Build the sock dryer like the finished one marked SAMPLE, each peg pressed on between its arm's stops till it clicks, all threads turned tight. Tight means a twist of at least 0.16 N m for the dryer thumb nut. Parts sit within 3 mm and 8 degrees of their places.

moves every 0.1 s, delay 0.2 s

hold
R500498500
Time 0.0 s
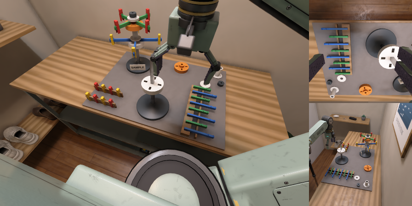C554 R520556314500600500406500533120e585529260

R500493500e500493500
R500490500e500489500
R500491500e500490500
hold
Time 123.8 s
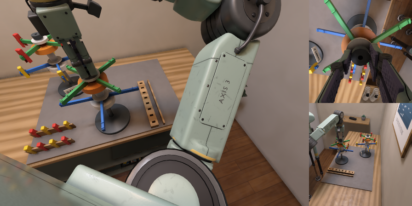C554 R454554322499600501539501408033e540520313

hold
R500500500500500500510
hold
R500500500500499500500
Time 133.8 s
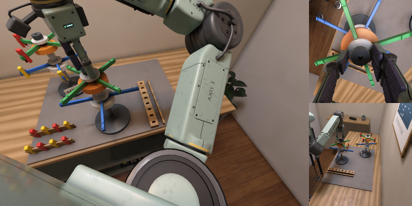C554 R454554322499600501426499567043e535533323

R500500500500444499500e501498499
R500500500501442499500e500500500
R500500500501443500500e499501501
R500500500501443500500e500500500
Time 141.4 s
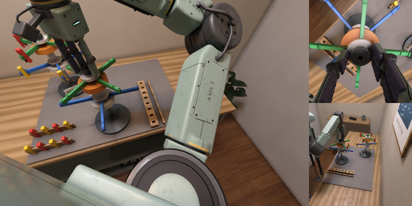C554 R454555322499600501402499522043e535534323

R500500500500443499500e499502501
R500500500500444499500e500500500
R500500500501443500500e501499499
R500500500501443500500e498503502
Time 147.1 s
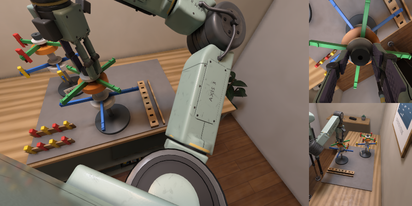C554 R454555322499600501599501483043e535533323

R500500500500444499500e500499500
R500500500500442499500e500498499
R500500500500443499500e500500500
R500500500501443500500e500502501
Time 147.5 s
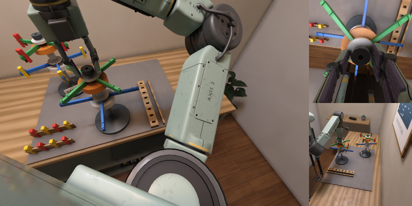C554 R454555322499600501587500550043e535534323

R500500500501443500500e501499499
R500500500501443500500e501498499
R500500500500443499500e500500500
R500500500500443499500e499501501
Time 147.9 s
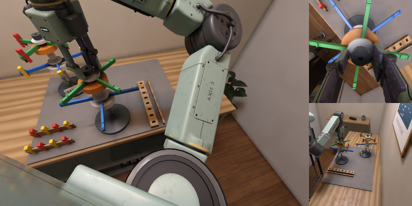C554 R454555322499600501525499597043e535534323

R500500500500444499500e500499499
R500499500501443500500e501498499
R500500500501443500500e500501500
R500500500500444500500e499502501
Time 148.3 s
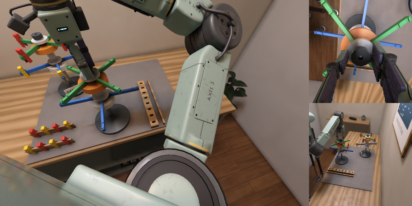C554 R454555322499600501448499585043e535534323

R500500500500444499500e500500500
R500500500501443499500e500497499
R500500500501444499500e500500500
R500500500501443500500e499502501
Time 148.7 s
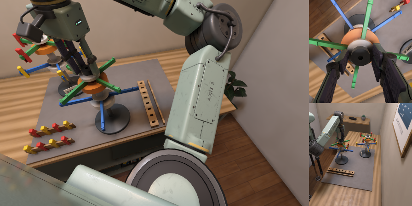C554 R454555322499600501402499522043e535534323

R500500500500443500500e500500500
R500500500500442499500e501498499
R500500500501443499500e498503502
R500500500501447500500e495511507
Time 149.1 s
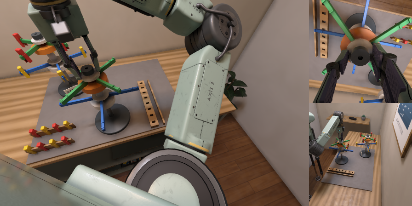C554 R454555322499600501416499445043e535534323

R500500500500466500500
hold
R500500500500498500500
hold
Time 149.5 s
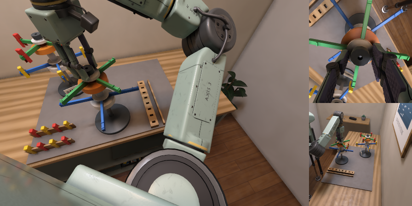C554 R454555322499600501470500405043e534537325

R500500500500500500486
hold
R500500500500501500500
R500501500
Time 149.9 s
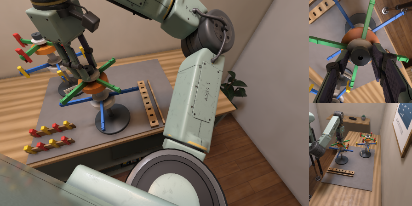C554 R454555322499600501472500404043e534537325

R500502500500505500500
R500502500500523500495
R500502500500544500500
R500501500499555500500
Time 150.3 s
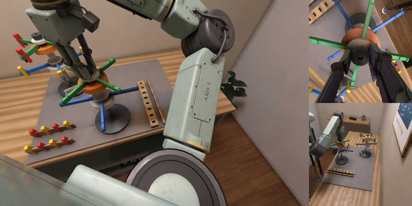C554 R454555322499600501469500405032e534537325

R500501500499557500500e513470477
R500501500499559501500e509479483
R500501499500559501500e503495495
R500501499499558501500e500503502
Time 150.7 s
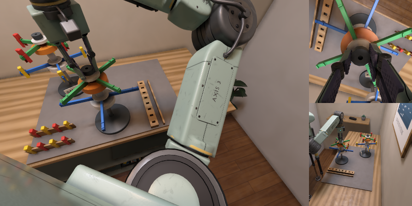C554 R454555322499600501411500455031e539525316

R500501499499555501500e501499499
R500501499499542501500e501499499
R500501500500529501500e500503502
R500501500500520501500
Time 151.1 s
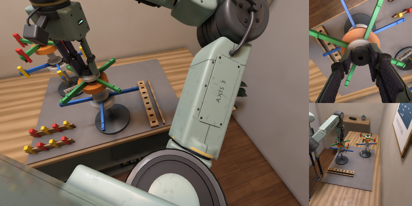C554 R454555322499600501403499523031e539525316

R500501499500519501500
R500501499500519501500e501500499
R500501499500522500500e499505504
R500501500499534501500e498507505
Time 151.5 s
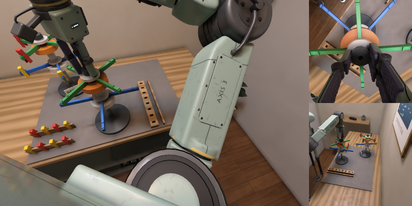C554 R454555322499600501417499556031e539524315

R500501500499548501500e500503502
R500501500499555501500e501500499
R500501499499555501500e501498499
R500501500499543500500e501497498
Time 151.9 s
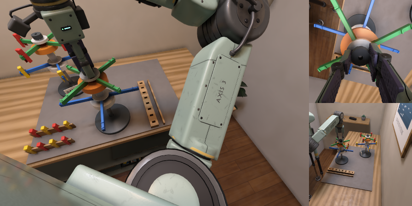C554 R454555322499600501452499588031e539525316

R500501500500528500500e500500500
R500501500500521500500e499504503
R500501500499519500500
R500501500500519500500e500503502
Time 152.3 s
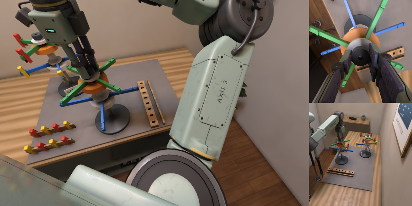C554 R454555322499600501515499599031e539525316

R500501500500522501500e499505503
R500501500499534501500e500504503
R500501500499545501500e502497497
R500501500499541501500e501499499
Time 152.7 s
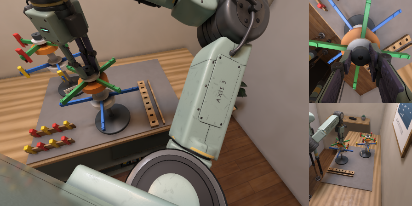C554 R454555322499600501539499592031e539525317

R500501500499529500500e499503502
R500501500499522500500
R500501500500520501500e502497497
R500501500500519501500e501500500
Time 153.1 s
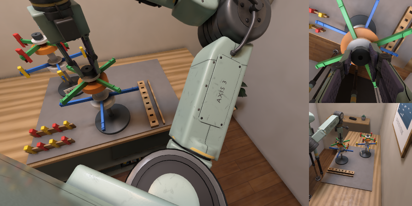C554 R454555322500600501582500557031e539524316

R500501500499521501500e499504503
R500501500499534500500e499505504
R500501500499548501500e499504503
R500501500499555501500e501500500
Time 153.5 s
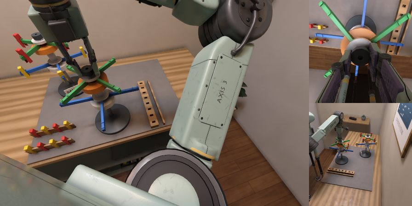C554 R454555322499600501594500535031e539524316

R500501500499558501500e502498498
R500501500499559501500e501499499
R500501500500554501500e501499499
R500501500500535501500
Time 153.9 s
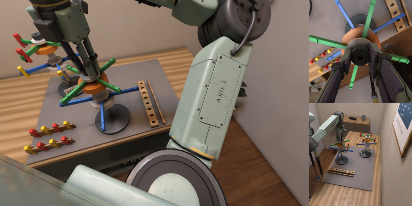C554 R454555322499600501593501464031e539525316

R500501500500515500500e501501500
R500501500500503500500
hold
hold
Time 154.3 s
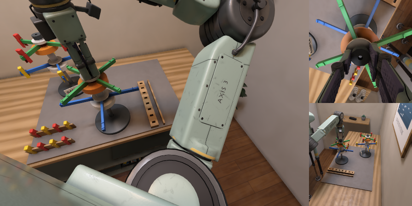C554 R454555322499600501563501422031e539524316

R500501500500499500512
hold
R500500500500498500500
R500499500500496500500
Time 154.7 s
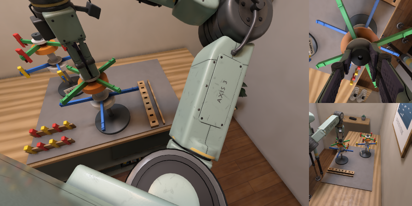C554 R454555322499600501563501422033e539524316

R500499500500482500500
R500499500500466500500
R500500500500456500500e491523518
R500500500501455499500
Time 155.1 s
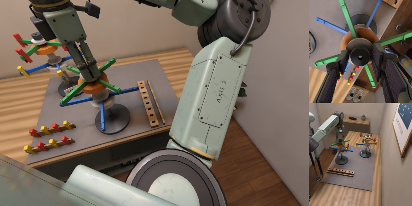C554 R454555322499600501570501429043e539526317

R500500500501455499500e494511508
R500500500501456499500e497506504
R500500500500455500500e500502501
R500500500500458500500e500501501
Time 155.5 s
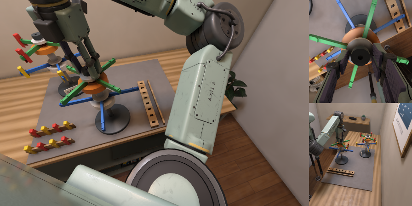C554 R454555322499600501600501492043e535533323

R500500500500472500500
hold
hold
R500500500500500500500
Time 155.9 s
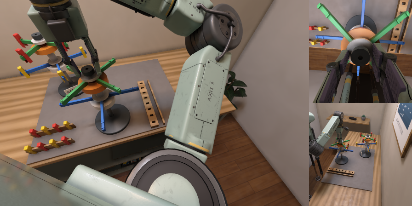C554 R454555322499600501592501538043e535534323

hold
R500500500500500500486
hold
R500500500500501500500
R500501500
R500502500500505499500
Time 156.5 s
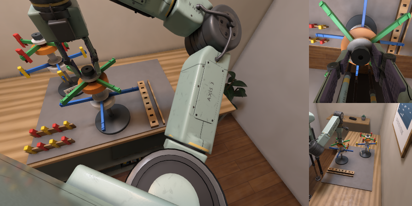C554 R454555322499600501592501538039e535534323

R500502500500523500500
R500502500500544500496
R501502500499556501500e512473478
R501502500499556500500e507484486
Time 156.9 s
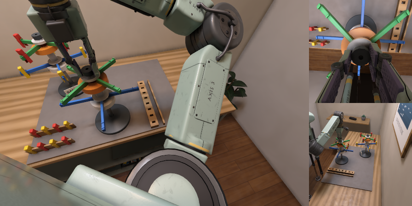C554 R453555322499600501596501527032e536532322

R501502500499544500500e503492493
R501502500499530500500e501499499
R501502500500522500500e500504503
R500500500500492500500e500500500
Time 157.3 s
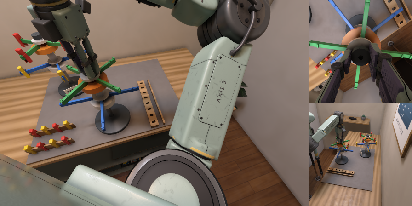C554 R453555322499600501588501453031e539524316

hold
hold
hold
hold
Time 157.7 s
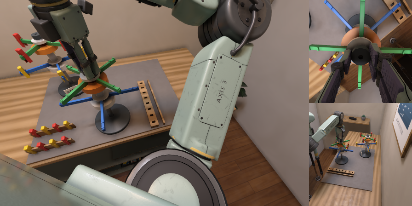C554 R453555322499600501590501456032e539524316

R501501501501504500500
R500502501500509500500e499504503
R500502501500513500500e498508506
R500502501500514500500
R501502501500513500500
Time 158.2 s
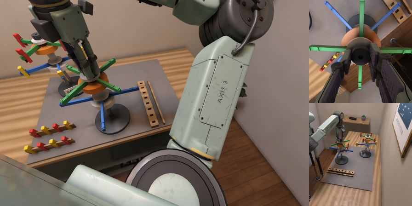C554 R453555322499600501588502452031e539525316

R501501500500513500500e502497497
R501501500500509500500
hold
hold
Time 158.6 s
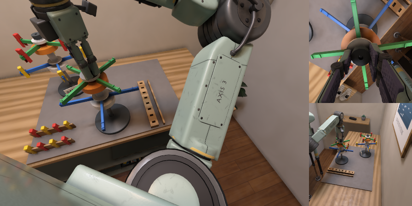C554 R453555322499600501578502438032e539525316

R500501500500501500523
hold
hold
hold
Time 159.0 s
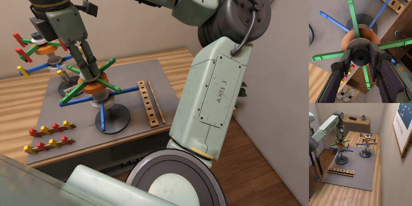C554 R453555322499600501576502435032e539525316

hold
hold
hold
hold
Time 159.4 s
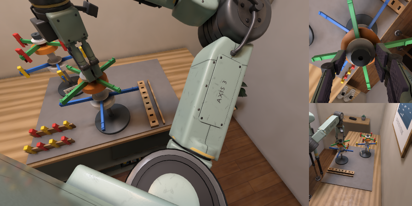C554 R453556322499600501576502435055e539525316

R500490500
R500479499
R500473499
R500476500
R500485500
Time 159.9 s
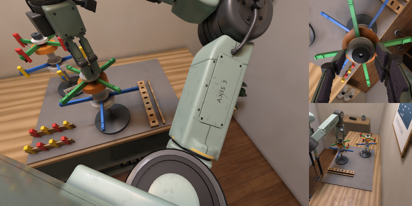C554 R453550322499600501576502435055e538522314

R500494500
hold
hold
B499501500
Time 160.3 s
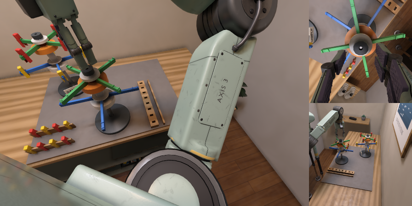C554 R453545322499600501576502435055e537520314

B496504500
B492509499
B488515498
B483520498
B479524498
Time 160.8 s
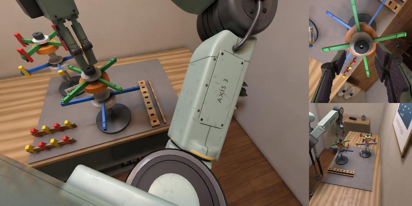C554 R453545322499600501576502435055e536520313

B476528497
B472533496
B470536496
B466540496
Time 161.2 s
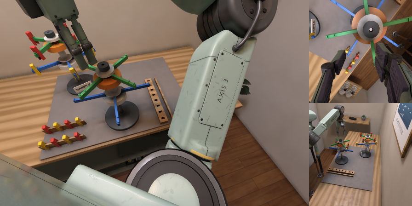C554 R454545322499600501576502435055e535520313

B465542495
B463543495
B462545495
B461546495
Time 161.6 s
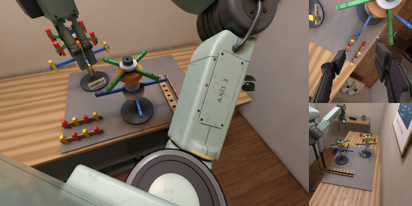C554 R454545322499600501576502435055e537520314

B461546495
B461545495
B462545495
B463544496
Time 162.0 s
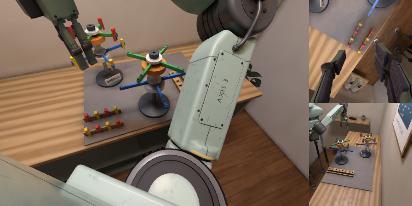C554 R454545322499600501576502435055e537520314

B465542496
B467538496
B469535496
B472533496
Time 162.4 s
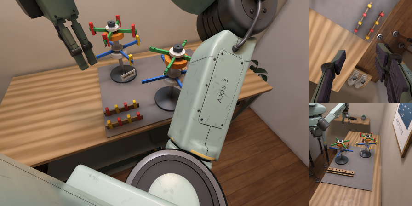C554 R454545322499600501576502435055e537520314

B475530497
B479525497
B483519498
B487515498
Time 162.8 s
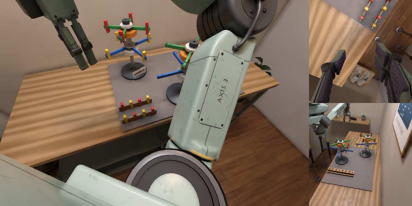C554 R454545322499600501576502435055e537520314

B491510499
B496505500
hold
hold
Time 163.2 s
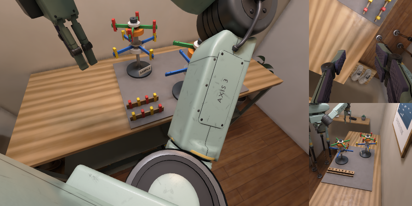C554 R454545322499600501576502435055e537520314

hold
hold
R506507501500496500473
R514516502500491500500
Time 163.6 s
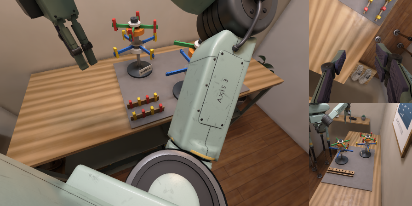C554 R454545322499600501576502435055e537520314

R524528504500484500500
R531535504499480500500
R535539505499478499500
R535540504500477499500e536532496
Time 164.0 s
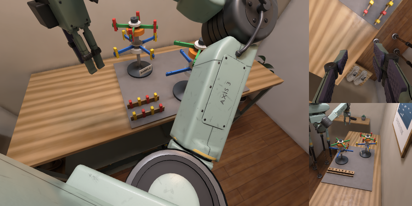C554 R460553323499600501585502447040e546530316

R535540504500476499500e539523486
R535539504500477499500e540512476
R536540505499477499500e539511473
R535540505500477500500e536512472
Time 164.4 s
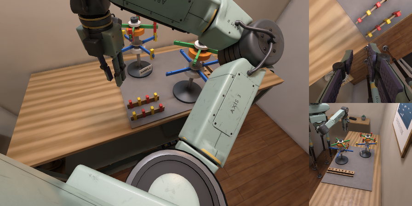C554 R473567324499600501596501473028e557539314

R534539505500476500500e533520476
R535539505500476499500e530517474
R533539504500478499500e527519475
R530538503500481499500e523510473
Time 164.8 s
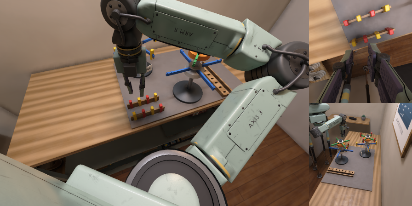C554 R489586326499600500599501511028e575547300

R520533502500487500500e516509481
R509524502500493500500
R502514501
R501505500
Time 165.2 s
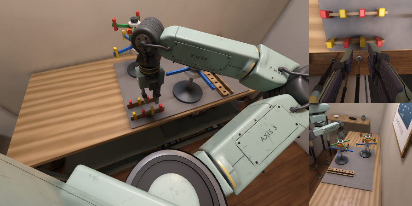C554 R499599328500600500595500532028e581550293

hold
hold
R500509502
R500518503
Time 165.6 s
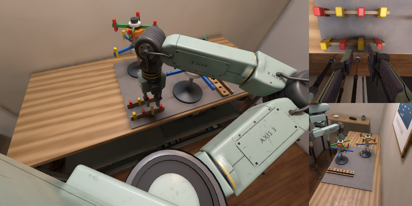C554 R500603328500600500594500534028e582553293

R500523502
R499523501
R500518500
R500511500501501500500
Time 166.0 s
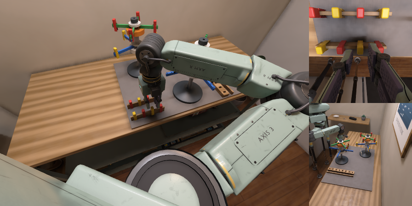C554 R500609328500600500594500534028e583555293

R500504500
hold
R500500500
R500500500500500500472
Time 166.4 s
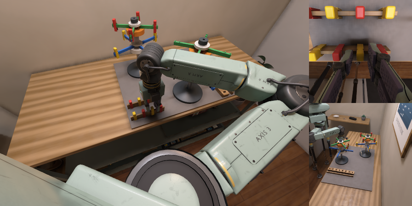C554 R500614329500600500594500534028e583557294

hold
hold
hold
hold
hold
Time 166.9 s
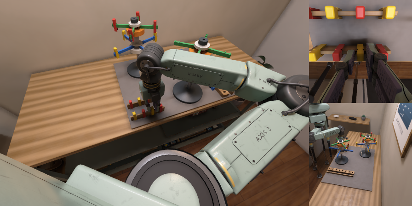C554 R500614329500600500594500534017e583557294

hold
hold
hold
hold
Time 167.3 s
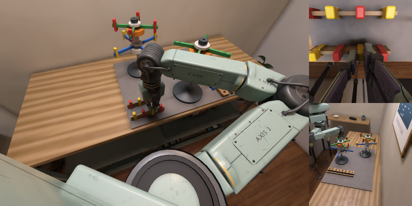C554 R500614329500600500594500534012e583557294

hold
hold
R500490500
R500478500
R501468501
